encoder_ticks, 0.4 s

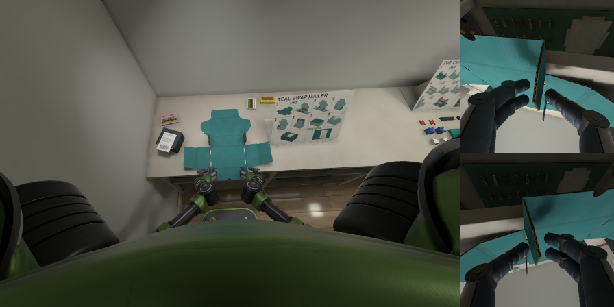R joints -42 -24 94 -52 -67 -18, 378 -110 53, 65 25 -72, -17 97 18, 20, tips 0 -20 146, 12 18 146, -12 18 147. L joints -45 -22 93 -51 -70 -16, 379 93 53, 65 -24 -72, 16 97 -18, 20, tips 0 19 145, 12 -18 147, -12 -18 146. Torso joints 797. Base. Camera 89 -3 978, 39 -2 -92, -6 -100 0
1575,1772,3115,1456,1283,1840,20,0,-20,146,12,18,146,-12,18,147,1536,1792,3102,1465,1247,1863,20,0,19,145,12,-18,147,-12,-18,146,797,0,0,2048

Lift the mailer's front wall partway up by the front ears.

1601,1766,3117,1451,1308,1823,16,0,-16,146,12,14,146,-12,14,147,1519,1798,3097,1466,1227,1881,15,0,16,145,12,-13,146,-12,-14,146,797,0,0,2048
